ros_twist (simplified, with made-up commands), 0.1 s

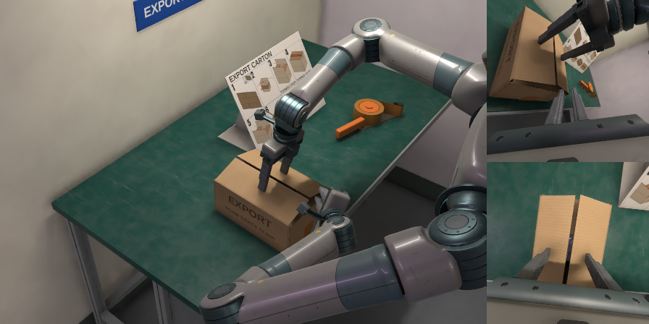R 595 -111 155, 17 -3 -98, -21 -98 -1, 88. L 437 -85 180, 46 -79 -40, -11 -50 86, 18. Base. Camera 98 959 1204, 37 -67 -64, -87 -49 0

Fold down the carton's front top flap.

right_twist: {linear: {x: 0.000, y: 0.000, z: 0.000}, angular: {x: 0.00, y: 0.00, z: 0.00}}
right_gripper: {position: 0.090}
left_twist: {linear: {x: 0.000, y: 0.000, z: 0.000}, angular: {x: 0.00, y: 0.00, z: 0.00}}
left_gripper: {position: 0.018}
cmd_vel: {linear: {x: 0.000, y: 0.000}, angular: {z: 0.00}}
